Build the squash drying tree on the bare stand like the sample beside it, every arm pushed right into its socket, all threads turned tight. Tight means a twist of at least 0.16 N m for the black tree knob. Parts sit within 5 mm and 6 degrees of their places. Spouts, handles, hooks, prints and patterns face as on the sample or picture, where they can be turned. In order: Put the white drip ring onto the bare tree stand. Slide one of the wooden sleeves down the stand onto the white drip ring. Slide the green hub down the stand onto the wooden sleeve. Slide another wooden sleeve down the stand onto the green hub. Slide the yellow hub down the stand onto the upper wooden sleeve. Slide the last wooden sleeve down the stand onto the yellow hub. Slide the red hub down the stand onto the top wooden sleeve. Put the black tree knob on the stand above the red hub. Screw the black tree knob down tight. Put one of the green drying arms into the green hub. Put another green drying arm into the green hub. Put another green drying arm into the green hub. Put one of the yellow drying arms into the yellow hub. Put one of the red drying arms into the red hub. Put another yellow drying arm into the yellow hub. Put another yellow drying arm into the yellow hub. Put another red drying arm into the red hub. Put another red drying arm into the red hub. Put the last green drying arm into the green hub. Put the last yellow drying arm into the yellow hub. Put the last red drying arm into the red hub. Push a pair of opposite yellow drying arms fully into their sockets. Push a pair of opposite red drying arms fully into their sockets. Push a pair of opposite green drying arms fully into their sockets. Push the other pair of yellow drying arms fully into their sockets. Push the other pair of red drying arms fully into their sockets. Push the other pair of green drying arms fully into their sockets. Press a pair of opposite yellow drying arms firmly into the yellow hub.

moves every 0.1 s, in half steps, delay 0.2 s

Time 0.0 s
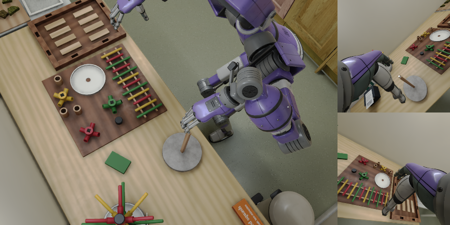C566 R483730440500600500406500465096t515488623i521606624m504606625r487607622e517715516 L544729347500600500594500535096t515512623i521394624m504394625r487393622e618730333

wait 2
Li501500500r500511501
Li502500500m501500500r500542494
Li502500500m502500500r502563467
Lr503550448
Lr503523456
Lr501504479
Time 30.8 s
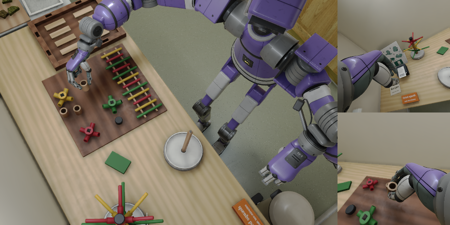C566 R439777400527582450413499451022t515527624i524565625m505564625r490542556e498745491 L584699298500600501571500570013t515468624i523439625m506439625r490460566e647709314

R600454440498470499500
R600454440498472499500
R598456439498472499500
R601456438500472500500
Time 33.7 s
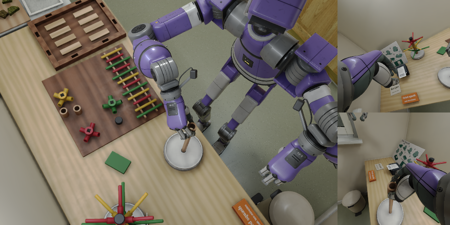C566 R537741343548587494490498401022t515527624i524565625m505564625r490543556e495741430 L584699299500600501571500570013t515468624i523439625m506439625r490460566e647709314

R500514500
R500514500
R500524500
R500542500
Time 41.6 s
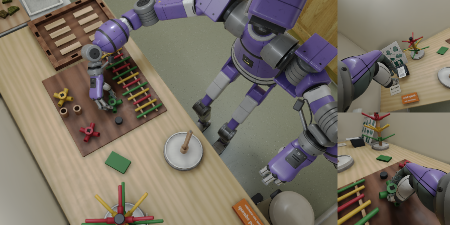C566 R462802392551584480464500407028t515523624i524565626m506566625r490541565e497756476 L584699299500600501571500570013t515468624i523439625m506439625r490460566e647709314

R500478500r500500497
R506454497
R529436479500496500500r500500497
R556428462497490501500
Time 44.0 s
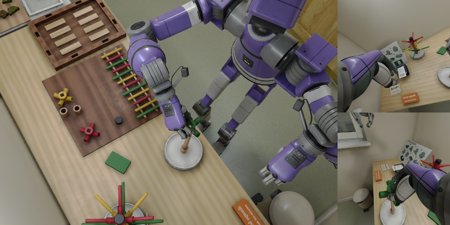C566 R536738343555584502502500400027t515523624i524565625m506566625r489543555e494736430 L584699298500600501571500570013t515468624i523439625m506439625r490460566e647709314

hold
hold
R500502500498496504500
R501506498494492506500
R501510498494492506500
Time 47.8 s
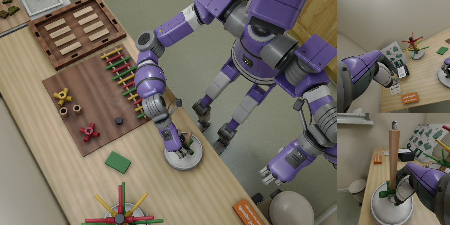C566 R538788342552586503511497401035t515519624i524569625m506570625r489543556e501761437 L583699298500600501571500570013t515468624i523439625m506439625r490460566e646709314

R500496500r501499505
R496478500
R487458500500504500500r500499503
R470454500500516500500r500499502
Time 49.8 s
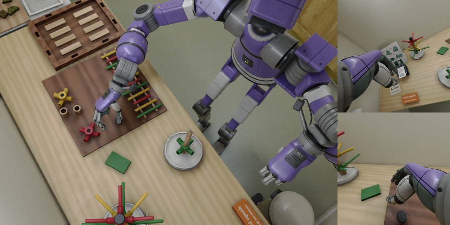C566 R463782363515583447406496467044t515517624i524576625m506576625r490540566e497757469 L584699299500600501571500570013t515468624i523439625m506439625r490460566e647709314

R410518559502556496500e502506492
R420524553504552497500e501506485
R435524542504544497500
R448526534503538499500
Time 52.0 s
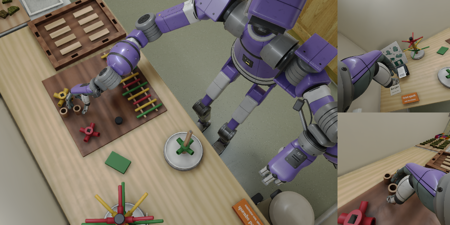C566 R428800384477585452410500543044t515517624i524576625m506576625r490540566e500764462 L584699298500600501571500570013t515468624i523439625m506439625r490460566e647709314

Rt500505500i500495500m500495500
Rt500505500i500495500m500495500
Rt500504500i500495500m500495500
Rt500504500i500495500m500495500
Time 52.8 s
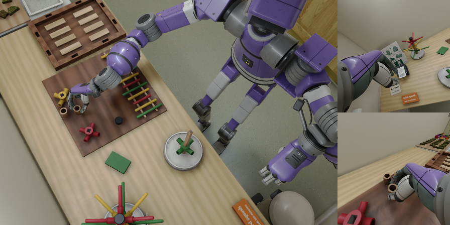C566 R428800384477585452410500543026t515525625i524566626m506567626r490540566e500764462 L583699298500600501571500570013t515468624i523439625m506439625r490460566e647709314

Rt502518495i499494498m500492497r500500498
Rt503528491i498490496m500488496r500500497
R500496500t503528490i498487495m500487495
R503476499t502527491r500500497
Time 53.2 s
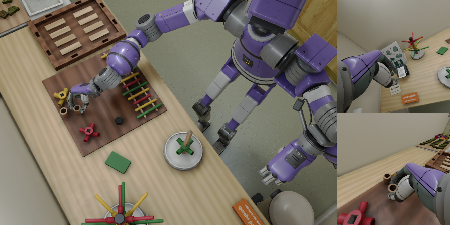C566 R428800384477585452410500543023t515527624i524564626m506566625r490540565e500764462 L583699298500600501571500570013t515468624i523439625m506439625r490460566e647709314

R511454497500496500500m499486494r500500497
R541442486499480502500e490480531
R575440474499462502500i498488496r500500497
R596440469499450502500
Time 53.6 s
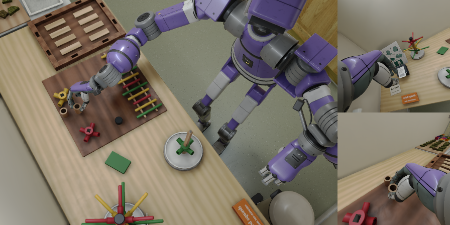C566 R430794384478585452409500541022t515527624i524564625m506566625r490540561e499762462 L583699298500600501571500570013t515468624i523439625m506439625r490460566e647709314

R605440465499446502500t503527491r500501497
R608440462502442501500
R607438460502440501500e489472521
R606436461502440501500r500501499e487470511
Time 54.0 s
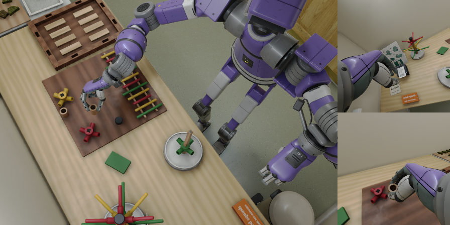C566 R450782377494584447400498507022t515527624i524564625m506565625r490541558e498759471 L583699299500600501571500570013t515468624i523439625m506439625r490460566e647709314

R604438462500442500500e487474500
R605436460500442500500e485476485
R603438459500442500500r499501499
R604434458501442498500
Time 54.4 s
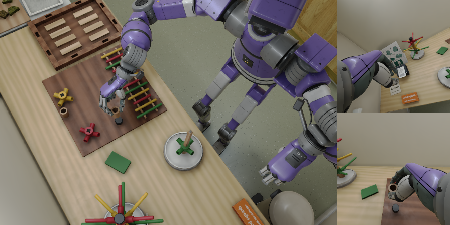C566 R473769369516585450406497465022t515527624i524564625m506566625r490542557e495753474 L584699299500600501571500570013t515468624i523439625m506439625r490460566e647709314

R605434456501442498500
R603438455503444499500
R603438455503444499500
R604440453501446498500
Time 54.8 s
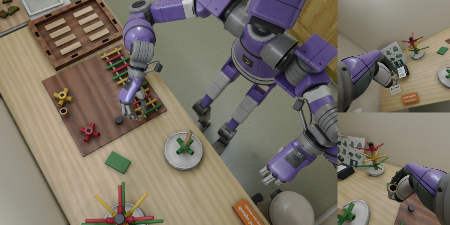C566 R496755360534586461428498431022t515527624i524564625m506565625r489543556e492749466 L583699299500600501571500570013t515468624i523439625m506439625r490460566e646709314

R606442454499446497500
R598452457501452498500
R587460460501458498500
R578470464501464498500
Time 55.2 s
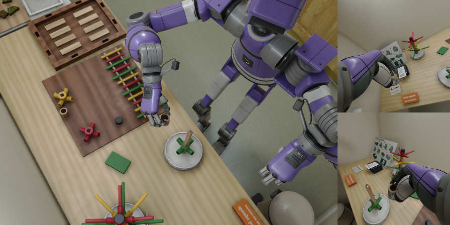C566 R518743351547586479460499408022t515527624i524564625m506565625r489543556e491745448 L583699298500600500571500570013t515468624i523439625m506439625r490460566e646709314

R563480470499470497500
R549492476499478497500
R536500483499484497500
R518504491500492500500
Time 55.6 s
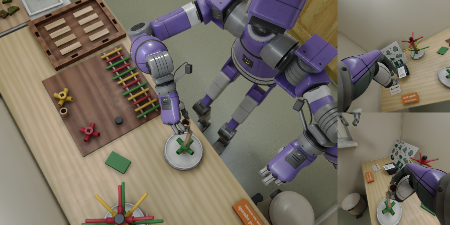C566 R534737345552585492485500401022t515527624i524564625m506565625r489543556e494741432 L584699298500600500571500570013t515468624i523439625m506439625r490460566e646709314

hold
hold
hold
R503504499500500504500
R504508497498500508500
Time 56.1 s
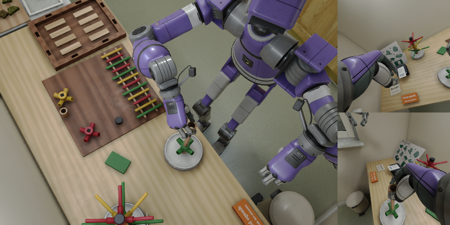C566 R537738343552585495490500401022t515527624i524564625m506565625r489543556e496741428 L583699299500600501571500570013t515468624i523439625m506439625r490460566e646709314

R504512497499500506500
R501516498
R500518500
R499516502
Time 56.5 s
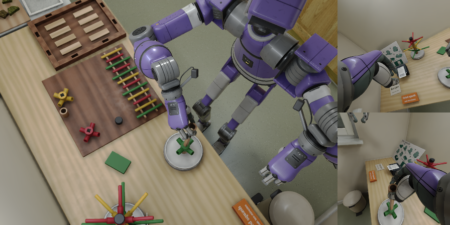C566 R538740343549587494490499401022t515527624i524564625m506565625r489543556e496741428 L584699298500600501571500570013t515468624i523439625m506439625r490460566e646709314

R500514500
R500514500
R500526500
R500542500e501518516
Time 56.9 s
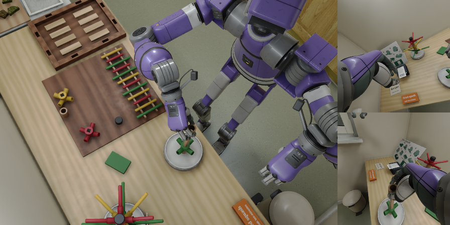C566 R538743343549587494490499401022t515527624i524564625m506565625r489543556e496743429 L583699299500600501571500570013t515468624i523439625m506439625r490460566e646709314

R500564500
R500578500
R500588500
R498586499
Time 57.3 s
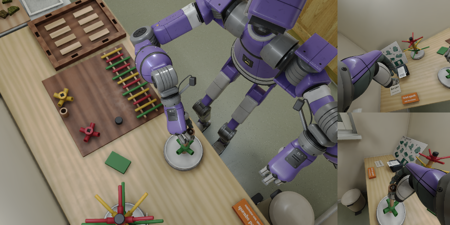C566 R538753343549587494490499401022t515527624i524564625m506565625r489543556e497748432 L583699299500600501571500570013t515468624i523439625m506439625r490460566e647709314

R500580500
R500570500
R500556500499500502500
R500542500
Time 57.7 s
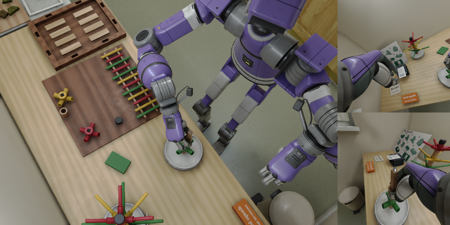C566 R538771343549587494490499401022t515527624i524564625m506565625r489543556e499757437 L583699298500600501571500570013t515468624i523439625m506439625r490460566e647709314

R500522500
hold
hold
Rt501520494i499491498m500490497
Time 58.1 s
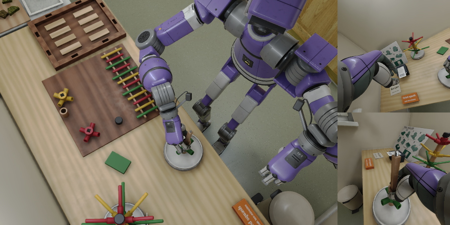C566 R538778343548587494490499401022t515527624i524564625m506565625r489543556e501761439 L584699299500600501571500570013t515468624i523439625m506439625r490460566e647709314

Rt500507498i500497499m500497499
Rt500499500i500501500m500501500
Rt500499500
Rt500499500i499502500m500501500
Rt500498500i500502500m500502500
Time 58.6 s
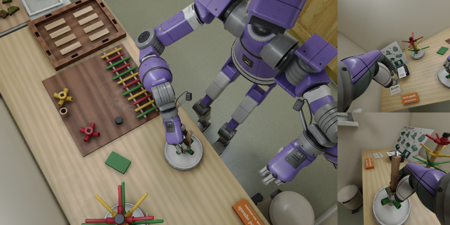C566 R538778343548587494490499401025t515526624i524565625m506567625r489543556e501761439 L583699299500600501571500570013t515468624i523439625m506439625r490460566e647709314

Rt500495500i500506500m500506500r500499502
Rt500490500i500510500m500510500r500499505
Rt500493500m500507500r501497506
Rm500504500r501498506
Rr500499505
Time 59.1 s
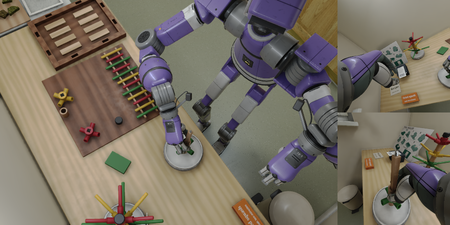C566 R538778343548587494490499401037t515520624i524572625m506573625r489542558e501761439 L583699298500600501571500570013t515468624i523439625m506439625r490460566e647709314

Rr500500504
R500496500
R495476502
R484456501500502500500
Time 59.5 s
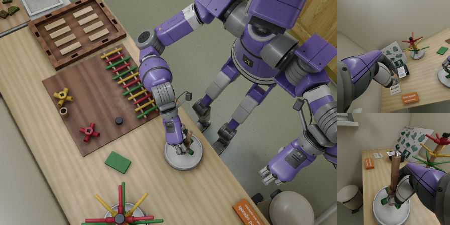C566 R538778343548587494490499401045t515516624i524577625m506577625r490540565e501761439 L583699298500600501571500570013t515468624i523439625m506439625r490460566e647709314

R455460503500518500500
R427478509500534500500
R403496517498548499500
R391510522496554498500
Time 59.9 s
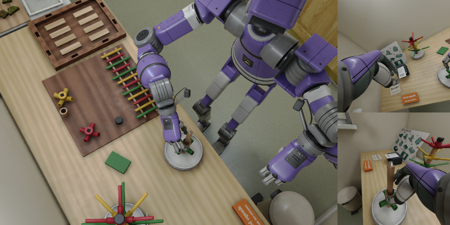C566 R534772343548587492485499401045t515516624i524577625m506577625r490540566e499758439 L584699298500600501571500570013t515468624i523439625m506439625r490460566e647709314

R388520527498556499500e491502563
R387522533498558499500
R389522539498560499500
R393522540498558499500
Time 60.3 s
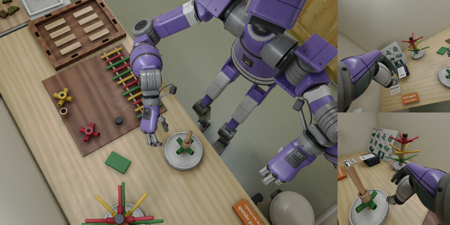C566 R512773347542587473450498413045t515516624i524577625m506577625r490540566e497758451 L583699299500600501571500570013t515468624i523439625m506439625r490460566e647709314

R395520544498556499500
R396520547498556499500
R395520553500558500500
R396520556500560500500e504502527
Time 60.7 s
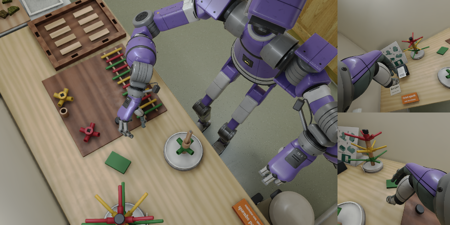C566 R488777355528586457419498442045t515516624i524577625m506577625r490540566e497760462 L583699299500600501571500570013t515468624i523439625m506439625r490460566e647709314

R397518558500558500500e502500522
R396518560498558499500e504502514
R399518562498558499500e503504506
R399518562499558502500e501504498
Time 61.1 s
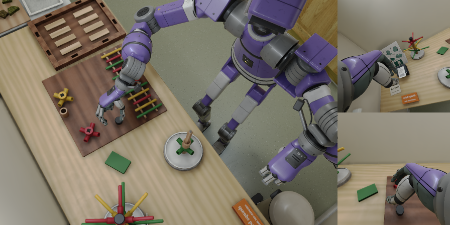C566 R465781366508585448402498481045t515516624i524577625m506577625r490540566e498760468 L584699299500600501571500570013t515468624i523439625m506439625r490460566e647709314

R399518562500558500500
R399516562498558499500
R401516563498558499500
R406520561500556500500
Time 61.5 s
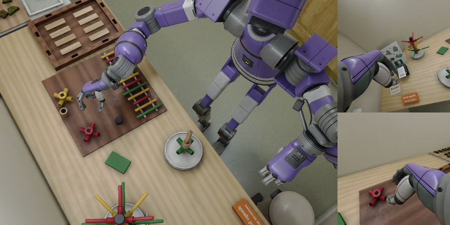C566 R442784379487585448403498523045t515516624i524577625m506577625r490540566e499761468 L584699299500600501571500570013t515468624i523439625m506439625r490460566e646709314

R416518553500552500500e493492458
R426520545500548500500e492488455
R444520534500540500500
R460522524500534500500
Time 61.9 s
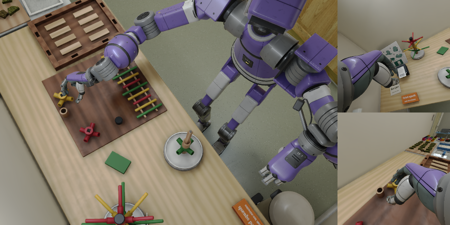C566 R422788393468584457420500559045t515516624i524577625m506577625r490540566e498761462 L583699299500600500571500570013t515468624i523439625m506439625r490460566e646709314

R476520512500526500500
R486518504500520500500
hold
hold
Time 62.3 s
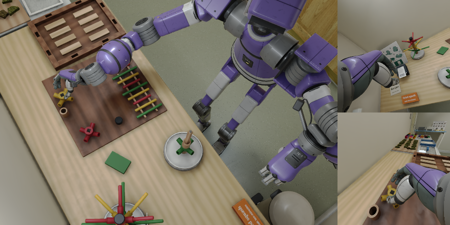C566 R412792399458584466437500578045t515516624i524577625m506577625r490540566e497759453 L583699298500600500571500570013t515468624i523439625m506439625r490460566e647709314

hold
hold
hold
R500518500
R500536500
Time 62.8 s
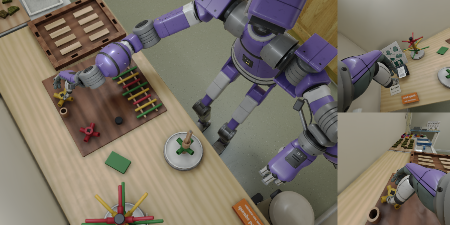C566 R411794399456584468441500581045t515516624i524577625m506577625r490540566e498759450 L584699299500600501571500570013t515468624i523439625m506439625r490460566e647709314

R500542500
R500536500
R500522500
hold
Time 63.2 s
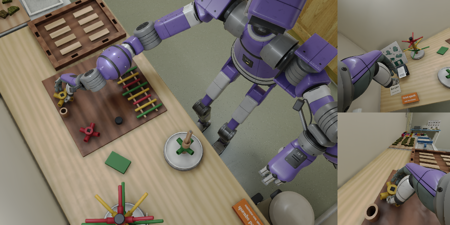C566 R411800399456584468441500581045t515516624i524577625m506577625r490540566e499761449 L583699298500600501571500570013t515468624i523439625m506439625r490460566e647709314

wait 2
Rt500505500i500495500m500495500
hold
Rt500505500i500495500m500495500
Rt500504500i500495500m500495500
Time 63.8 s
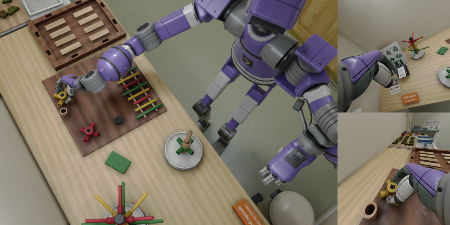C566 R411802399456584468441500581044t515517624i524576625m506576625r490540566e499762449 L583699298500600501571500570013t515468624i523439625m506439625r490460566e647709314

Rt500504500i500495500m500495500
Rt500504500i500495500m500495500
Rt500499500i500495500m500500499
Rt500502500i500499500m500498499
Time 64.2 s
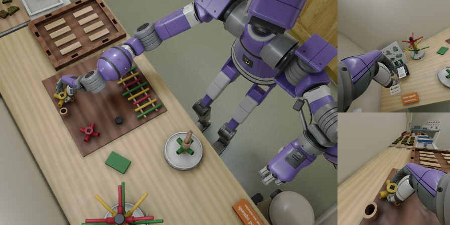C566 R411802399456584468441500581032t515522624i524569625m506570626r490540566e499762449 L584699299500600501571500570013t515468624i523439625m506439625r490460566e647709314

Rt501513498i499496499m500494498r500500499
Rt502524494i499492497m500489497r500500497
Rt503529491i498487496m500487496
Rt502527491m499488495r500500497
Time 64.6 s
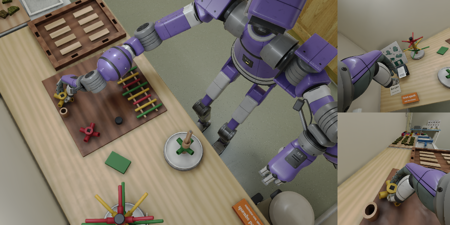C566 R411802399456584468441500581030t515522625i524567626m506568625r490540566e499762449 L584699298500600501571500570013t515468624i523439625m506439625r490460566e647709314

R500488500t502527491i498485496m499486495r500500497
R502464501t501519495i499489497m499490497
R513438498497494501500r500500497
R535422494497484501500r500501497e491492547
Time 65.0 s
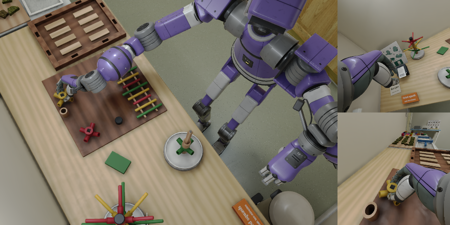C566 R411801399456584468441500581027t516525624i523567625m506567625r490540562e499762449 L583699298500600501571500570013t515468624i523439625m506439625r490460566e647709314

R562420485497472501500t501521494e493496564
R585428477497462501500t501524493i498488497m500489496r500501498e499500570
R598436468496456500500t501526491i498486496m500487495r500501498e504500565
R603440464495454502500t502527491e503496554
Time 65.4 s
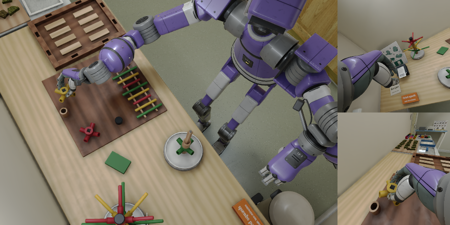C566 R418786397459583462433501574027t515525625i524567625m506567625r490541558e498760458 L583699299500600501571500570013t515468624i523439625m506439625r490460566e647709314

R607444457495452502500t502527491r500501499e502494544
R608448455497452501500r500501499
R606446454497452501500
R607448452497452501500
